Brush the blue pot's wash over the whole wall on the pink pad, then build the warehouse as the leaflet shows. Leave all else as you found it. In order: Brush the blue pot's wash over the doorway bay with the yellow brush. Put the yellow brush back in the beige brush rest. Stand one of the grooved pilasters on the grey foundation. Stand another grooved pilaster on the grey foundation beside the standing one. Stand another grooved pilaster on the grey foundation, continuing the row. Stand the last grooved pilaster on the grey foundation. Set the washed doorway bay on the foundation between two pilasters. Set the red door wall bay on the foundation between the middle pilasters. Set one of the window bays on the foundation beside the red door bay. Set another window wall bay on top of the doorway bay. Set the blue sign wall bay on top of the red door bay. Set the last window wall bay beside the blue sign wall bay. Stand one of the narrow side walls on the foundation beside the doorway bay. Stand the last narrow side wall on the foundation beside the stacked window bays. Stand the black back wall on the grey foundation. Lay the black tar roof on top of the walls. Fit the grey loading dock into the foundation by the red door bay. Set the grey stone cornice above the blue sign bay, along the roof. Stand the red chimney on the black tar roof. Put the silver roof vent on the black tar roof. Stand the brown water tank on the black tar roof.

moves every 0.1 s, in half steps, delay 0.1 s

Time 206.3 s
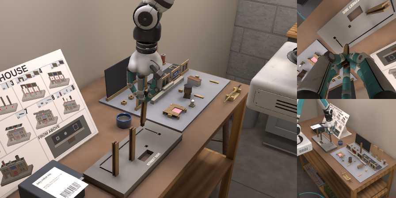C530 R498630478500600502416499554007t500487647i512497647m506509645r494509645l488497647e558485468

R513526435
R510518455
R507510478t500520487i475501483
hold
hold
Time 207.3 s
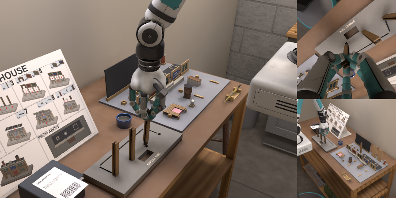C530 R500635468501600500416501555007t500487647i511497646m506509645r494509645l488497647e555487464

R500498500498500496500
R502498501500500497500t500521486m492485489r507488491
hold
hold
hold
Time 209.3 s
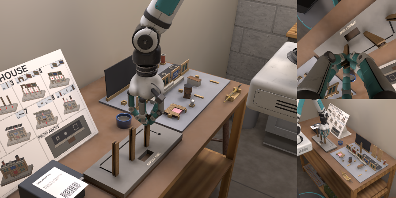C530 R500639468504600499416504554007t500487647i511497646m507509646r494509645l488497647e551490464

hold
R504500501t500512493i487501493m497493496r503495497l515500492
R504502501t500500501i499500500m500499500r500499500l501500500
Rt500499500i501500500m500501500r500501500l499500500
Rm500501500r499500500
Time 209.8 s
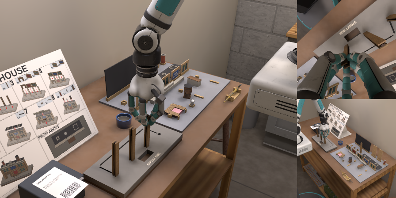C530 R500639468504600499416504554010t500485648i513497647m507510646r493510646l486497648e551490464

Rt500500498i500500499m501501499r499501499l500499499
R502498501t500499499i500499499l500499499
R502492501t500496499i504498499m503504499r497504499l496498499
R502482501t500492499i509496499m506508500r494508500l491496499
R501464506t500493500i509496500m505507501r495506502
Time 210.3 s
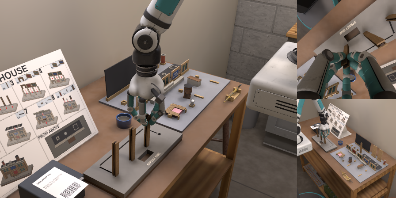C530 R500638468504600499416504554019t500481646i516495646m510513645r490514645l483495646e552489464

R500444510t500496500i505498500l495498500
R499422519i502499501r499502501
R496406529502500501500t500501500
R495402541
R495408554500500503500i499500500
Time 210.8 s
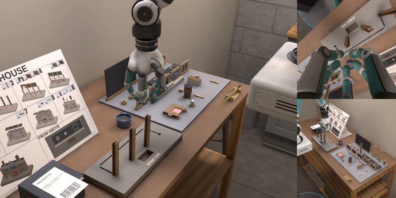C530 R498617474503600500416503554028t500477646i522493647m513518646r487518646l478493646e566480465

R495424571
R496442586502500501500
R498466598503500502500
R500486604
R501500610502498504500
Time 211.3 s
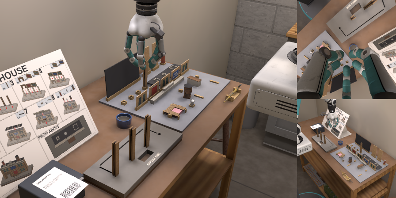C530 R497604498501600500416500554028t500478646i521493647m513518646r487518646l478493646e572478472

R504510610
R504518607502500504500
R503524604
R503528604503500502500
R505530605503500502500
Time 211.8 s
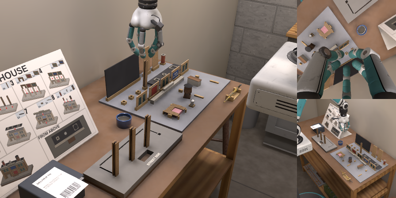C530 R497609527498600501415498553028t500478646i521493647m513518646r487518646l478493646e566484485

R504534602503500502500
R505540601502498504500
R506546596
R506550594503500502500
R504554590
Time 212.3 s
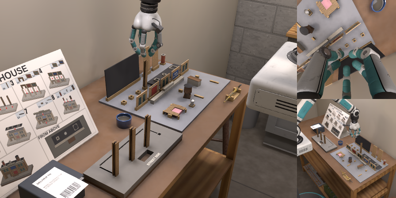C530 R498621555496600502415496553028t500478646i521493647m513518646r487518646l478493646e560495501

R504554582
R505546564
R505534544
R503516520
R502502504
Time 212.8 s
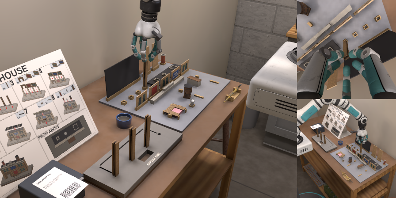C530 R498633570496600502415495553028t500478646i521493647m513518646r487518646l478493646e557507511

R501496498
hold
hold
hold
R501498498
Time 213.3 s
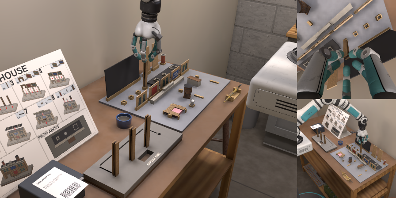C530 R498632570496600503415495553028t500478646i521493647m513518646r487518646l478493646e557506511

hold
hold
hold
R501512498t500503500i497501500m498498500r501498500l502501500
R501528498t500505500i495502500m498497500r502496500l504501500
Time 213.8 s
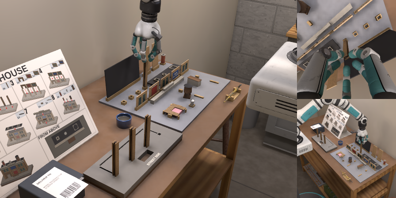C530 R498633570496600503415495553028t500478646i521493647m513518646r487518646l478493646e557507511

R501534498497500500500
R501528498t500505500i495502500m498496500r503496500l504501500
R501516498t500505500i495502500m497496500r503496500l504501500
Ri495502500r503496500l504501500
Rt500505500i495502500m497496500r503496500l504501500
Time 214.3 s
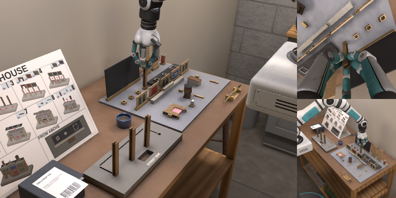C530 R498640570496600502415495553014t500486647i514496647m509513647r491513647l484495646e555511513

Rt500505500i494502500m497496500r503496500l504501500
Rt500500499i499500499m497496500r500499500l505502500
Rt500506496i490502494m495493495r506492494l508503495
Rt500512492i482505487m490486488r511485488l517505489
R503496500t500515491i479507486m488484486r512483486l520506486
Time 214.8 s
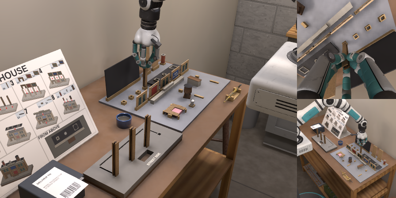C530 R498640570496600502415495553009t500487646i511497646m507510646r493510646l486496646e555511513

R503486500t500512493i484505490m491487490r508487491l516505490
R503476500i484503490
R503472500i485500491l516503490
R501476498
R501484498
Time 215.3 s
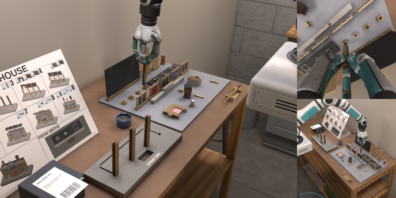C530 R498635570496600502415495553008t500487646i510499646m507510646r494509645l486496646e556508512

hold
hold
Ri485499492m492488491r507488492
R502496497
R501484481
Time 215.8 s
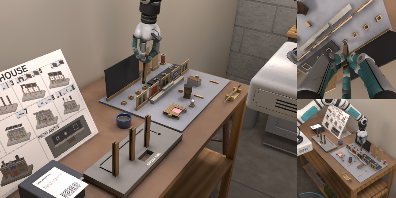C530 R498634569496600502415495553008t500487646i510499646m507510645r494509645l486496646e557507511

R501470461500498500500
R502456437
R506450418500498497500t500513492i484498491m492489491l517503489
R508456404500496497500
R510468398t500515491i482499489m490488490r508487491l519503487
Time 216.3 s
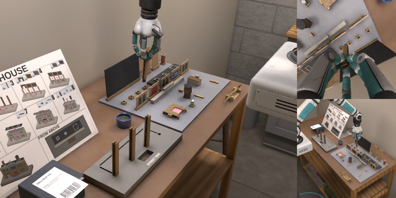C530 R498624551497600502414496551008t500487646i510498646m507509645r494509645l486496646e560495500

R514480396498496499500t500517490i480499488m489486489r509486490l522504486
R517490396500494497500t500519489i478500486m488484487r510484488l524505484
R518500397t500519488
R521508397498496499500t500518489m488485488
R523514398498496499500i478499486l524504484
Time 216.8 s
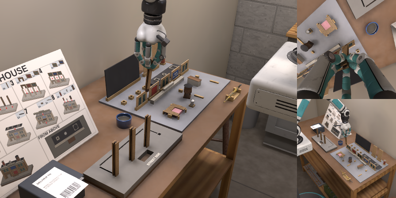C530 R502622523498600502412497548007t500487647i510498646m507509645r494508645l486496646e564485486

R523518398498496499500
R522522399498496499500
R523528401498496499500
R524532406t500516490i481497489m491489491r507488492l521504486
R522534412498498499500t500515491i483496491m493491493r506491494l519503488
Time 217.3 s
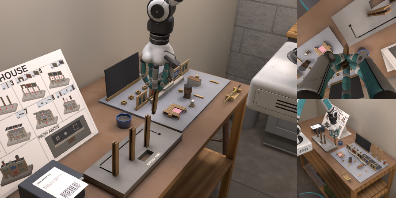C530 R508629495499600502411498545007t500487647i510498646m507509645r494508645l486495646e563483475

R519530430t500517490i481497489m491489491r507489492l522504486
R515524452t500519488i479498487m490487489r509486490l524504484
R509512477i477499485m489486488r509485489l525504483
Rm489486489
Rt500517490i481497489m492489492r507489493l522503486
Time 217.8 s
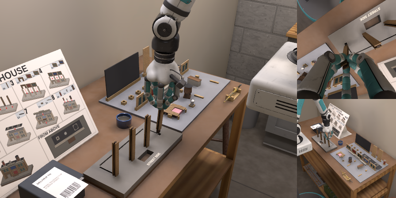C530 R510635484500600502410499544007t500487647i510498646m507509645r494508645l486495646e560484471

Rl521503487
Rl522503486
Rt500517489m492490492l522503485
R502498501498500499500
R500498500496500495500
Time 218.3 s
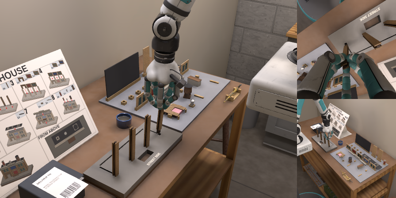C530 R510635484500600501410500544007t500487647i510498646m507509645r494508645l486495646e560484471

R499498502495500494500
R500498503496498495500
R502498501497500498500
R502498501498500499500
hold
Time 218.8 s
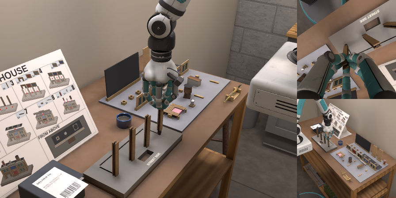C530 R510635484504600498410505544007t500487647i510498646m507509645r494508645l486495646e559485472

hold
Rm492490493r506489493l523502485
hold
R504498501
R506498502t500515491i484497491m494493495r503492496l520501488
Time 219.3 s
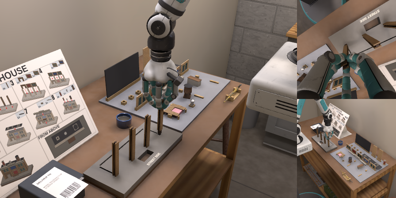C530 R510635484504600498410505544007t500487647i510498646m507509645r493508646l486495646e559485472

hold
Rt500516490
R502498501t500517489r504492495l520501487
hold
hold
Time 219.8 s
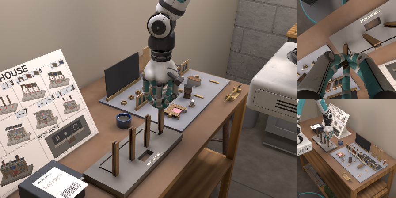C530 R510635484504600498410505544008t500487646i510498646m507510646r493509646l486495646e559485472

R502498501500496500500t500516490m495492495
R500498503500494500500
R499500502
R499500502500498500500
R500500503
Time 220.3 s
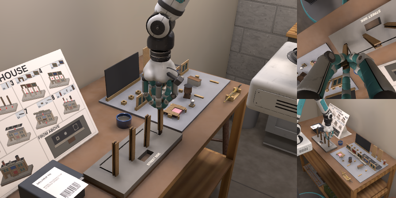C530 R509635484504600498409505541008t500487646i510498646m507510646r493509646l486495646e558485472

R503502502
R504502501
R503502500
R503504500
R503506500
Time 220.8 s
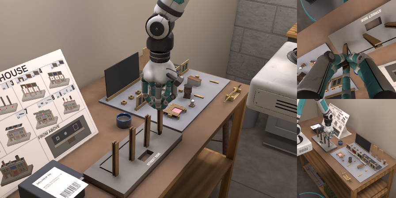C530 R509636484504600498409505541008t500487646i510498646m507510646r493509646l486495646e557486473

R502498501t499517489i482498489m494489492r505490493l523502485
Rt499518489i481498488r506489493
R503500502
hold
Rt499518488i481497489m494489493
